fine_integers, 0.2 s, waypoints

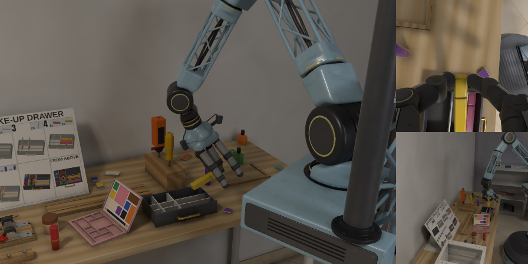R 523 -146 126, -26 -35 -90, -93 36 13, 15, tips 0 -22 176, 30 98 175, 0 17 178, -30 99 175. Base. Camera -289 971 782, 58 -73 -36, -78 -63 3
52313,-14625,12608,15647,-22103,1972,1529,0,-2156,17563,3034,9765,17492,0,1704,17808,-3034,9922,17476,0,0,0

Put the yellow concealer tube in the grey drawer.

53100,-10943,13029,14419,-22176,2502,35,0,-1615,17410,3034,9433,17674,0,704,17471,-3034,9851,17513,-15,0,6
